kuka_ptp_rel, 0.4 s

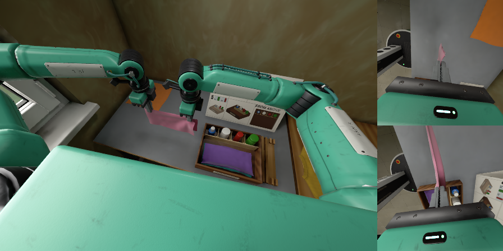R joints 79 9 -81 109 82 -100 12, 434 73 219, 0 0 -100, 100 -7 0, 2. L joints 104 60 -109 128 -88 81 -28, 447 260 218, -1 0 -100, 100 -8 -1, 2. Torso joints 659. Base. Head 12 57. Camera 123 16 656, 53 11 -84, 20 -98 0

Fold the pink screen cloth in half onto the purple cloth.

R: GRIP(1.2)
L: GRIP(1.3)
